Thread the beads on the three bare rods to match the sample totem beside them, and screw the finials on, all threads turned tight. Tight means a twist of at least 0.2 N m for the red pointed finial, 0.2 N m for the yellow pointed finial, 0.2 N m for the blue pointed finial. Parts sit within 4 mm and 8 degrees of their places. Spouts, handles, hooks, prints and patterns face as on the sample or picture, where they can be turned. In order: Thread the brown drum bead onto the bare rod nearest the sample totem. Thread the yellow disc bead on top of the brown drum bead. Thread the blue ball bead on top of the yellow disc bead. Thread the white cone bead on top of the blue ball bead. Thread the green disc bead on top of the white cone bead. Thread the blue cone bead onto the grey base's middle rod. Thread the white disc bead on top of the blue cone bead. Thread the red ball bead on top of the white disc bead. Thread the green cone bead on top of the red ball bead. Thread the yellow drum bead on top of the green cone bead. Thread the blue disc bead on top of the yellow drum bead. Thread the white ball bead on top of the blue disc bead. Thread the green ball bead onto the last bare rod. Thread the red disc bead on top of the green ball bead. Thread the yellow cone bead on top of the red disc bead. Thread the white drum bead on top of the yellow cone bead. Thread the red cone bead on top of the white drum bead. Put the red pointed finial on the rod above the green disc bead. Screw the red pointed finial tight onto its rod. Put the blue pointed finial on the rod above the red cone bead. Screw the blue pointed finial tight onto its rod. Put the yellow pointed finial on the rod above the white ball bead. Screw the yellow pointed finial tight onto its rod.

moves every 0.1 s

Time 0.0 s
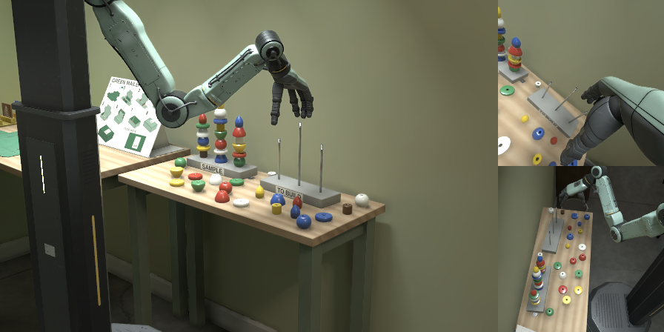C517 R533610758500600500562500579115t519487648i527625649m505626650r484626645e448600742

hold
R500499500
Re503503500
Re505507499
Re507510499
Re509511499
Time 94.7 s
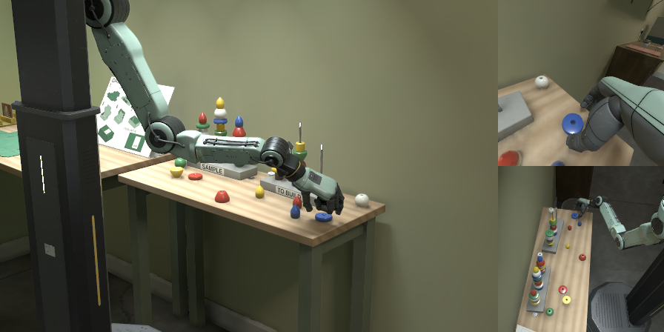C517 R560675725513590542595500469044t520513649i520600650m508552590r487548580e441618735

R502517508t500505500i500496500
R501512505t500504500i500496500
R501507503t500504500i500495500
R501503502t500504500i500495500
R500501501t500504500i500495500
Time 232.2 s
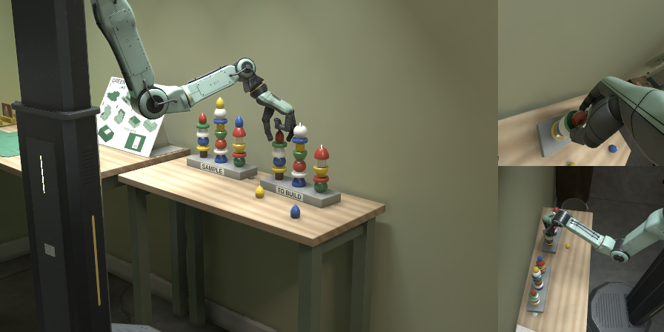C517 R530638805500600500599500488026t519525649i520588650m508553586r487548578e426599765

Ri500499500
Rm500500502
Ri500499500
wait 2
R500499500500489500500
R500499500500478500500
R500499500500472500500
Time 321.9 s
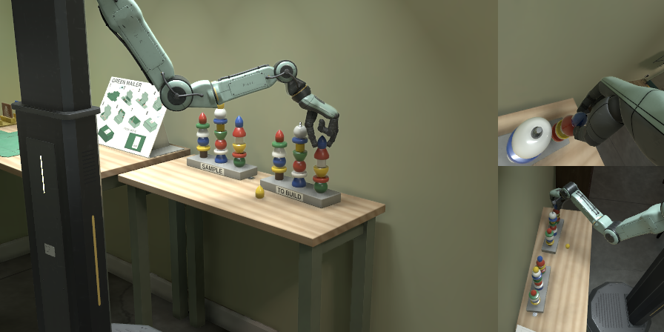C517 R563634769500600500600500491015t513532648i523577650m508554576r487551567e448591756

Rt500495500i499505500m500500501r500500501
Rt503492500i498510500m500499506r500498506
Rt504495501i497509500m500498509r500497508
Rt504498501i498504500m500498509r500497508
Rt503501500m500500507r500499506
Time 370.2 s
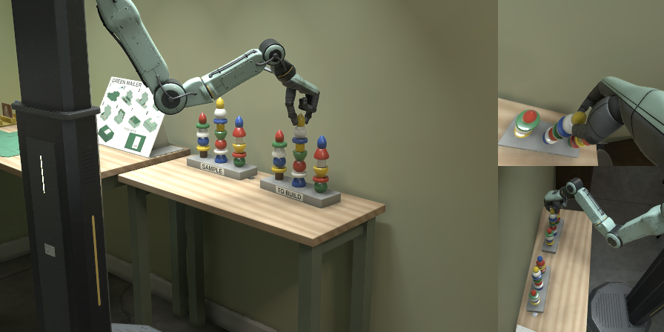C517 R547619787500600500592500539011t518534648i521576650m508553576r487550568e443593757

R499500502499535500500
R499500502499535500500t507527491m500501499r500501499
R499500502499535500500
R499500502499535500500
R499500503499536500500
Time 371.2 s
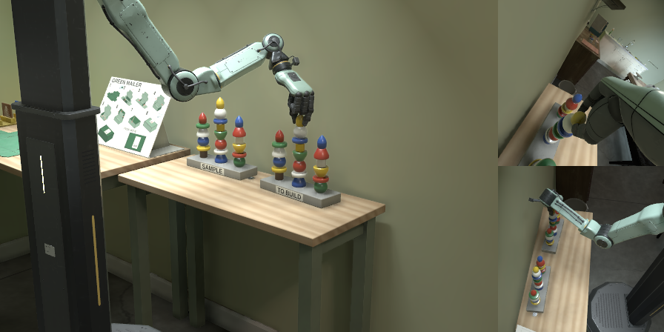C517 R546619787501600501555500417011t519535648i521576650m508554575r487551567e450587774

R501499503499520501500
hold
hold
R501500503500498500500t506523493i504477492
R501500503500497500500t502510498i501490498
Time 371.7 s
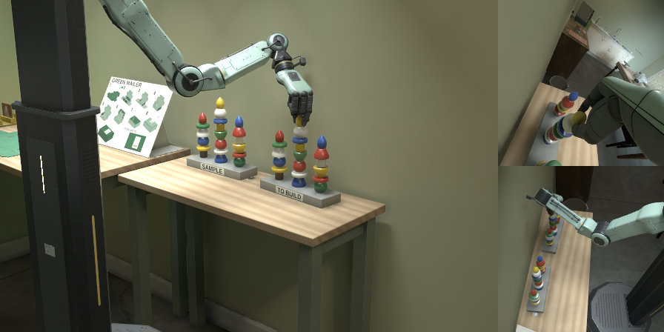C517 R546619787501600500546500411011t519535648i521577650m508554575r487551567e453584776

R501500503500497501500t500499500i500501500
R501500503500497501500
R501500502500497500500t500499500
R500500501500495500500t500499500i500499500
R500500501500485501500t500497500i500500499
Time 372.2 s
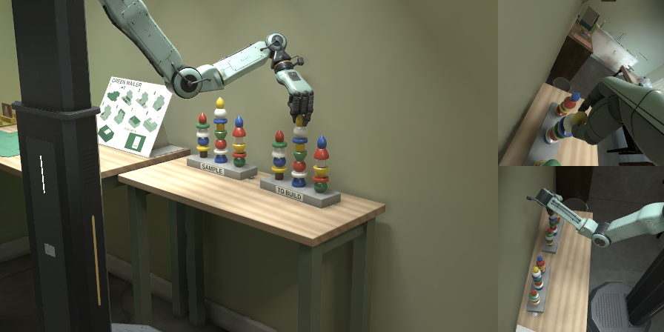C517 R546619788500600500554500416015t518533648i520580651m508554575r487551567e452585776

R500500501500474501500t501494500i500505499m500500502r500499502
R499500500500467500500t501493500i499507499m500498508r500499506
R499500499500463500500i499507499m500498510r500499506
R500500499500462500500i500503500m500499509r500499507
R500500499500463499500m500500506r500499506
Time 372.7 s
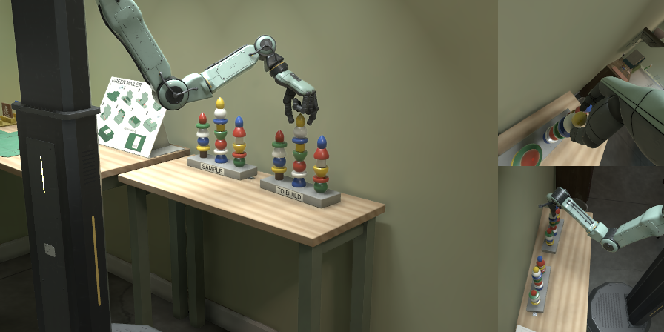C517 R546619788500600499594500466025t519526648i520588649m508552586r487550575e442592767

R500500500501463499500i500499501m500500503r500498505
R500500500501464500500m500501502r500499503
R500500499501465500500i500499500
R500501499501465500500m500500501r500500501
R500501499500465501500
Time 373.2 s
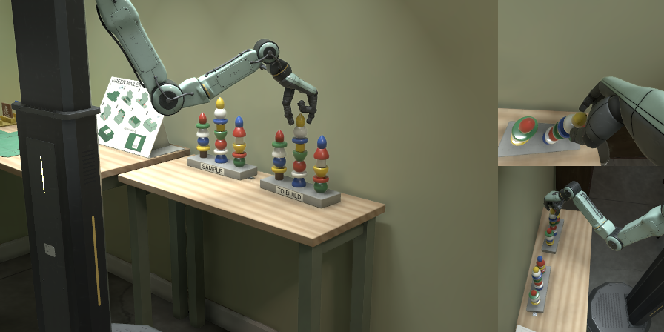C517 R546619788500600499594500533025t519525648i520587650m508552589r487548579e440594759

R501500500500464501500
R501500500501463501500
R501500499501463500500
R500500499501463500500
R500500500500462501500
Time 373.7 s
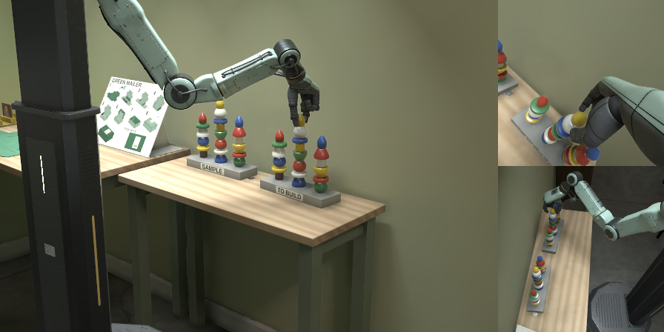C517 R546619788501600499550500587025t519525648i520587650m508552589r487548580e452589754

R500500500500460502500
R500500500500460502500
R501499500500461501500
R500499500500462501500
R500499500500465501500
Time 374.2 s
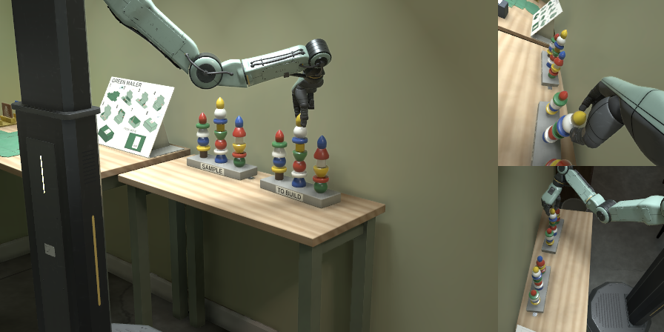C517 R547619788500600500478500598025t519525648i520587650m508552589r487548580e471573754

R500499501500469501500
R500499501500479500500
hold
R499499499500499500500
R499499499
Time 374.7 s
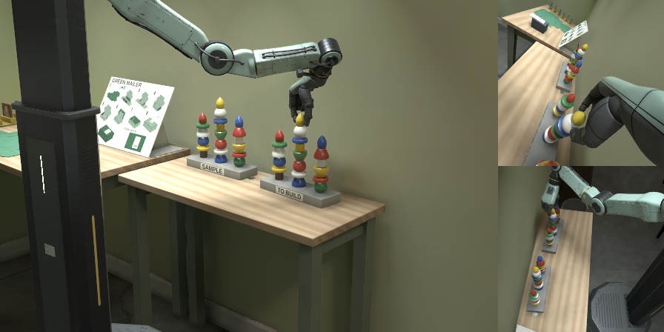C517 R547619788500600500454500589025t519525648i520587650m508552589r487548580e480564756

hold
hold
R500501501500501500500t501501500i500498500
R500500500500502500500t500505500i500495500
R500500500500503500500t501508500i501492500
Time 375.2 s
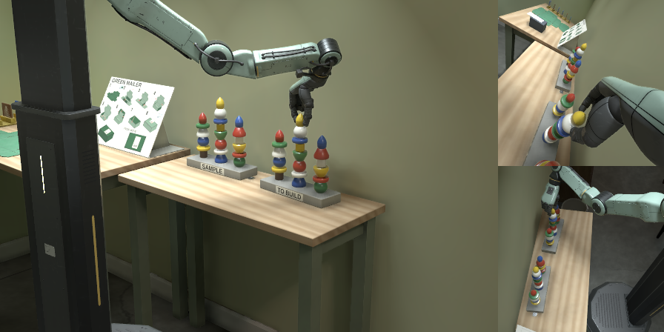C517 R547619788500600500457500590020t519528648i520584650m508552589r487548580e479564756

R500500500500503500500t500510500i501490500
R499500500500503500500t500510500i501489500
R500499500500503500500t500498500i499500500
R500500500500502500500t501508498i501491497m500500499r500500498
R500501500500504500500t502518494i503481493m500500496r500500496
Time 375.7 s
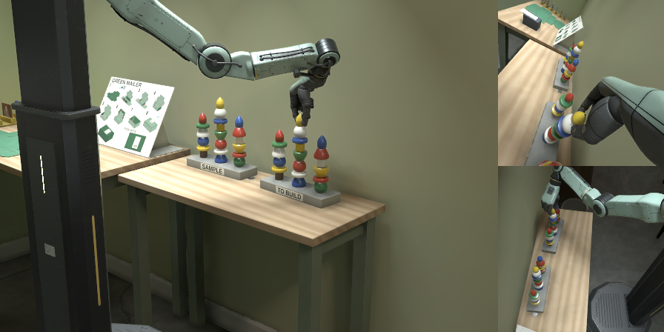C517 R547619788500600500461500592012t519533648i521577650m508552589r487548578e478566755

R500500500500515500500t503526491i504475490
R500501499500527500500i504476491m500500496r500500496
R500501499500534500500t503527492i504475491m500500496r500500497
R499501500500538500500t503526492m500500496r500500497
R499501500500540499500m500500496r500501497
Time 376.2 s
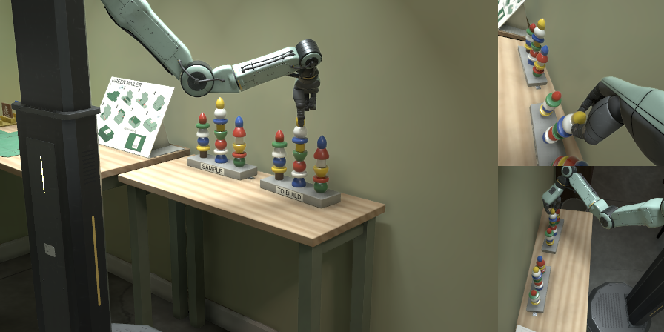C517 R547619787500600500518500598011t519535648i521577649m509552582r487548573e465579753

R499502500500540499500
R499502500500539500500m500500496r500501497
R499502501500539500500
R499503501499538500500t505526492m500501497r500501497
R499502501499537500500
